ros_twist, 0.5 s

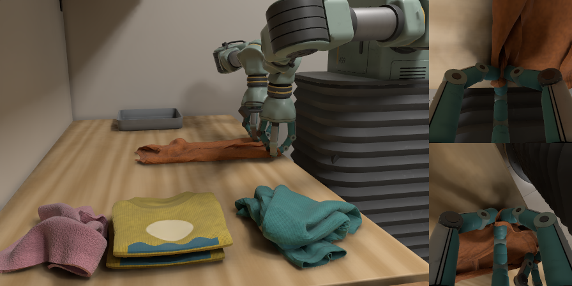R 324 -99 18, 0 12 -99, -49 87 11, 4, tips 0 -12 142, 8 4 141, -8 4 141. L 321 40 14, 0 -12 -99, 57 -81 10, 2, tips 0 11 142, 8 -4 141, -7 -4 141. Base. Camera 659 992 289, -18 -95 -24, -98 19 0

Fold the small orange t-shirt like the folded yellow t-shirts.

right_twist: {linear: {x: 0.000, y: 0.000, z: -0.002}, angular: {x: 0.00, y: 0.00, z: 0.00}}
right_gripper: {position: 0.012}
right_thumb: {thumb_x: 0.000, thumb_y: -0.014, thumb_z: 0.008}
right_index: {index_x: 0.018, index_y: 0.010, index_z: 0.010}
right_middle: {middle_x: -0.020, middle_y: 0.012, middle_z: 0.012}
left_twist: {linear: {x: -0.001, y: -0.001, z: -0.009}, angular: {x: 0.00, y: 0.00, z: 0.00}}
left_gripper: {position: 0.012}
left_thumb: {thumb_x: 0.000, thumb_y: 0.015, thumb_z: 0.008}
left_index: {index_x: 0.022, index_y: -0.011, index_z: 0.014}
left_middle: {middle_x: -0.018, middle_y: -0.010, middle_z: 0.013}
cmd_vel: {linear: {x: 0.000, y: 0.000}, angular: {z: 0.000}}
